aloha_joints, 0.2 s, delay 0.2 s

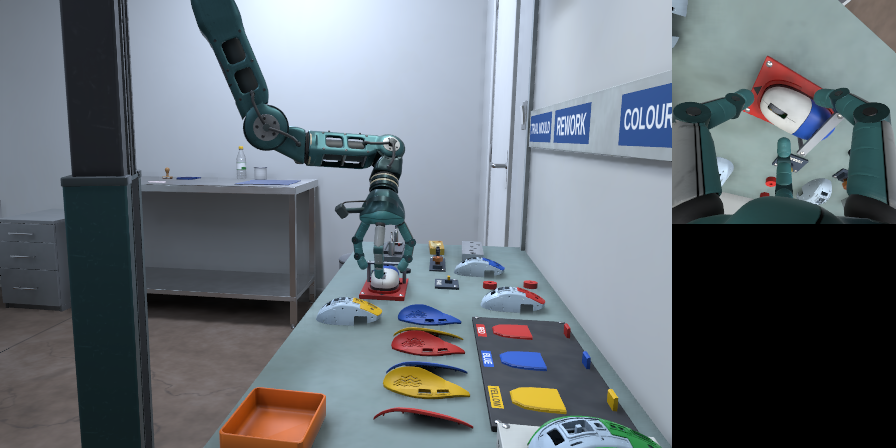R joints 4 14 72 -38 -100 -72, 424 -87 60, 0 0 -100, 40 92 0, 76, tips 0 -46 152, 40 23 152, -40 23 152. Torso joints 832. Base. Camera 75 -1167 325, 22 96 -15, 97 -23 0
[0.061, 0.244, 1.257, -0.655, -1.744, -1.256, 0.51, 0.000, -0.046, 0.152, 0.040, 0.023, 0.152, -0.040, 0.023, 0.152, 0.832, 0.000, 0.000, 0.000]

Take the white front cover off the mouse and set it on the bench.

[0.062, 0.262, 1.140, -0.648, -1.662, -1.194, 0.51, 0.000, -0.046, 0.152, 0.040, 0.023, 0.152, -0.040, 0.023, 0.152, 0.832, 0.000, 0.000, 0.000]
